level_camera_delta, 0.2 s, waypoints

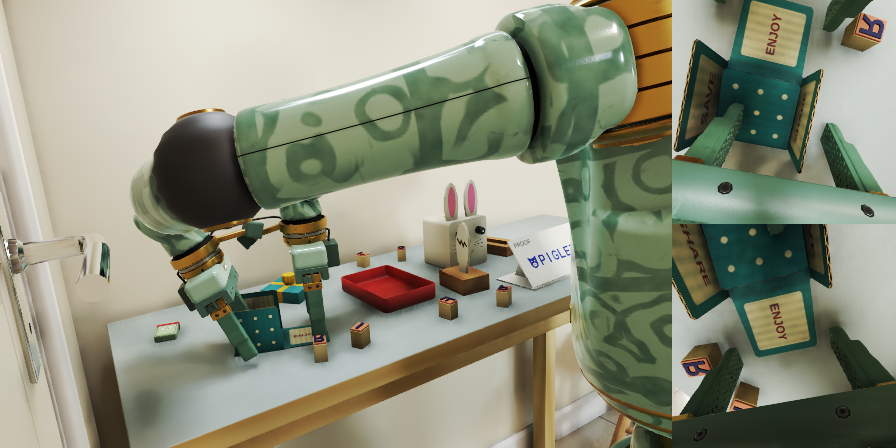R -57 284 674, 3 100 1, -14 0 99, 82. L -152 291 633, 38 92 5, 14 0 -99, 74. Base. Camera 313, -2 21 98, 100 9 0

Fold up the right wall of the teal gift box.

R501503500500500500500 L500501500499500500500 B500500500
